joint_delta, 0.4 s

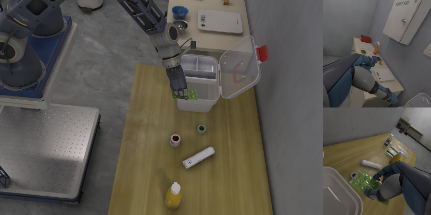R joints -12 42 -4 101 117 -35 -32, 780 -139 164, 32 11 -94, 20 -98 -5, 19, tips 13 16 104, 13 59 105, 5 37 57, -8 35 50. L joints -19 -7 7 144 84 -60 33, 595 137 428, 94 1 -35, 1 -100 1, 81, tips 13 10 103, 18 -89 104, 3 -89 105, -11 -90 102. Torso joints 540. Camera 703 -817 940, 0 61 -79, 99 8 6

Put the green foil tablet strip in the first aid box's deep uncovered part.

R496576575349572402393485t500507499i500493499m500500500r500500500
